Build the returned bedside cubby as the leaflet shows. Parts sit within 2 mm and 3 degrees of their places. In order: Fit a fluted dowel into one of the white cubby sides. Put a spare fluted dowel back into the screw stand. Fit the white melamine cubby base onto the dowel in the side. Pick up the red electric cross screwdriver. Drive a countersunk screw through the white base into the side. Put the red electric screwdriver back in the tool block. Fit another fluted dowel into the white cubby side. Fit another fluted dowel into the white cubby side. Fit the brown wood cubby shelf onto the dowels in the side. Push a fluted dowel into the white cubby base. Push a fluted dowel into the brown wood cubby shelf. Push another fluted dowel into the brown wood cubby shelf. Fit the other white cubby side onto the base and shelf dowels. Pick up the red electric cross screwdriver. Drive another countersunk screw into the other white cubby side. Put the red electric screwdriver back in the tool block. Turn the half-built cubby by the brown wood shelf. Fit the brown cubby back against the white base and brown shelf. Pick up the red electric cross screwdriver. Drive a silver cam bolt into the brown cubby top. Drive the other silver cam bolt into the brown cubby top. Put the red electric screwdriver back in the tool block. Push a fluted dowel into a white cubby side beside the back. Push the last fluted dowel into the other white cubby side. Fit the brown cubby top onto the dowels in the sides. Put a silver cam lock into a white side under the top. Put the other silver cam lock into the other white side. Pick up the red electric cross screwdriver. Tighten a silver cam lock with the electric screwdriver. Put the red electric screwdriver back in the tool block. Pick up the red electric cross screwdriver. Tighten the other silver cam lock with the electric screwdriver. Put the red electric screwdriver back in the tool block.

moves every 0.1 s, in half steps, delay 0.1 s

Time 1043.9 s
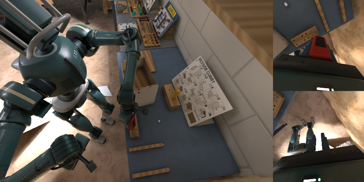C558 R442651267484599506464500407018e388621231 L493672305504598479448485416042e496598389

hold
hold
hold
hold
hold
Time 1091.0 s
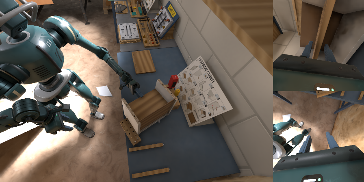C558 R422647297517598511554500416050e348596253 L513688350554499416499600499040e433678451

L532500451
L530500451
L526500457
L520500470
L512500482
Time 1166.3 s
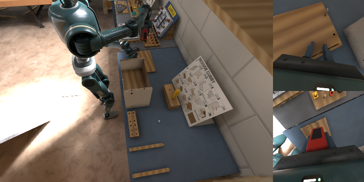C558 R521674508501600497600499498042e495616439 L508716456553581474455500411030e414684505

hold
R502518499
hold
hold
R503518501
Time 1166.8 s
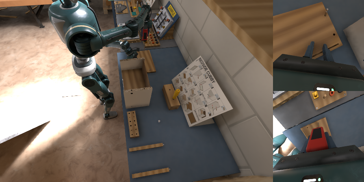C558 R521675508501600497600499498042e495616439 L508716456553581474455500411030e414684505

hold
R500518500
R500518500
R502518499
hold
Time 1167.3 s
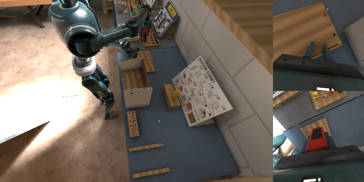C558 R521675508501600497600499498042e495616439 L508716456553581474455500410030e414684505

R502520499
hold
hold
hold
R502520499
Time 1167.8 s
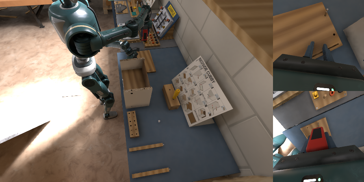C558 R521675508501600497600499498042e495616439 L508716456553581474455500410030e414684505

hold
hold
R503520501
hold
R502520499
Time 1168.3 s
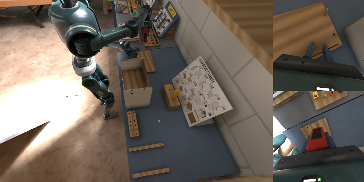C558 R521675509501600497600499498042e495616440 L508716456553581474455500410030e414684505

R502522499
hold
hold
hold
hold
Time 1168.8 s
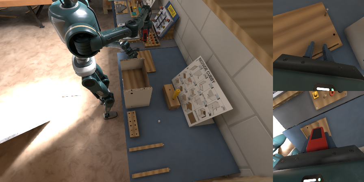C558 R521676508501600497600499498042e495616439 L508716456553581474455500410030e414684505

R502522499
hold
R502522499
hold
R502524499
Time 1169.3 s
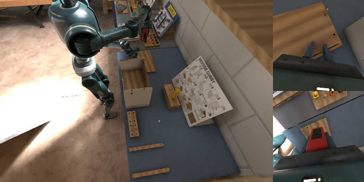C558 R521676508501600497600499498042e495616439 L508716456553581474455500410030e414684505

hold
hold
hold
hold
hold
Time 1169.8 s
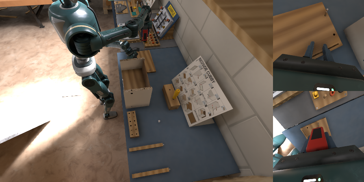C558 R521676508501600497600499499042e495616439 L508716456553581474455500410030e414684505

hold
R502524499
hold
R502526499
hold
hold
R503528501
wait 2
R502528499
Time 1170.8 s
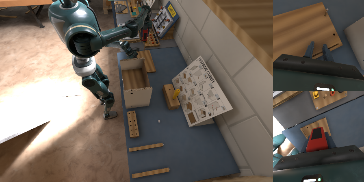C558 R521676509501600497600499499042e495616440 L508716456553581474455500410030e414684505

hold
hold
R502522499
R502514499
R502496499 L496504501
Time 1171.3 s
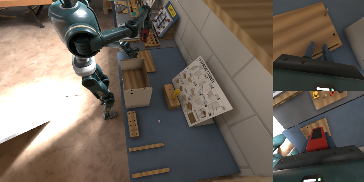C558 R521676508501600497600499498042e495616439 L508716456552581474455500410030e414684505

R502474499 L496488501
R500450500e504470500 L498456501503500501500
R498442501e503466501 L500430500
R498460501e501478502 L500442500
R500482500e501488497 L502464499
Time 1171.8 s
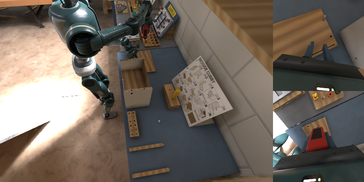C558 R521666508501600498600499497042e496611439 L507704456552582475455500410030e417684505

L500484500
R500498500 L500494500
hold
hold
hold
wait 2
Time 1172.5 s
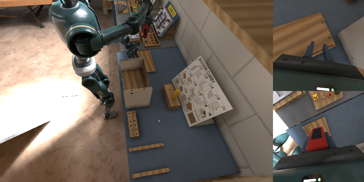C558 R521666508501600498600499497042e496610439 L508703456552582475455500410030e418683505

R498500501
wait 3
R502498495
R504496488500498500500
R510492472500496500500
R518488454498496501500
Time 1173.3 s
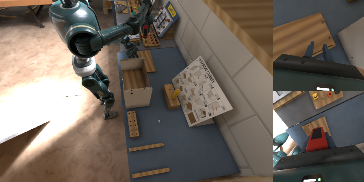C558 R521665507501600498600499498042e498610435 L508703456552582475455500410030e417683505

R526484431499494503500
R531482416499490503500
R537480404499488503500e535488409
R538478401499488503500e528484409
R537476399498488501500e521490408
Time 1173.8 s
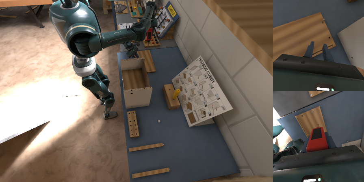C558 R530661486500600497600500507042e507608413 L508703456552582474455500410030e417683505

R537476399498488501500e515490412
R539478398499490503500e508490413
R539480398499490503500e502490419
R539482398498490501500e499492421 Le500504500
R537486399498492501500e493494423
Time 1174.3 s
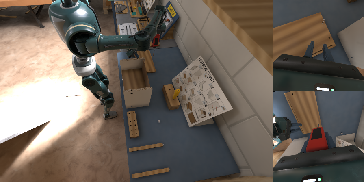C558 R541656458500600497599501517042e510606390 L507704456552582475455500410030e418684505

R537488399 Le498494501
R535498398498498501500
R537500397
R536504395
R536502395
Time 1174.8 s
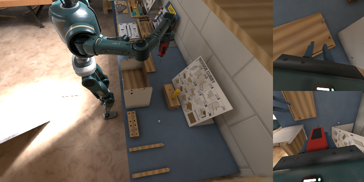C558 R552654431500600496598501521042e506606371 L508703456552582475455500410030e417683505

R534500396
R534500396500500500500
R535500398
R535502400
R534506402e488498475
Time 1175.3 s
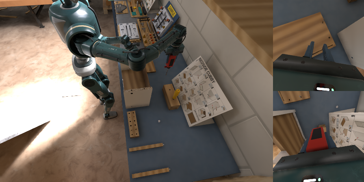C558 R563655400500600496598501520042e501607359 L508703456552582475455500410030e417683505

R529512415e487498479
R522518431
R515522455
R507524476
R503518490
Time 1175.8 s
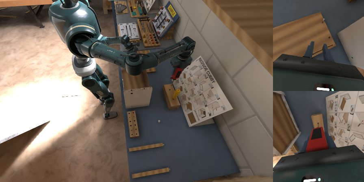C558 R568660384500600496598501520042e499609355 L508703456552582475455500410030e417683505

R499512498
hold
hold
R501498502
hold
hold
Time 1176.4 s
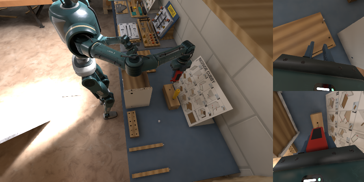C558 R568663384500600496598501520042e499610355 L508703456552582475455500410030e417683505

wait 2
R498498501
R496500501
R494504502500502500500
R494506502
R496510501
R498516501
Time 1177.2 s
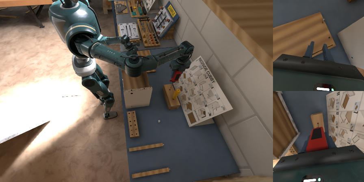C558 R567665384500600496598500520042e499610355 L508703456552582475455500410030e417683505

R498520501
R500520500
R500516500
hold
hold
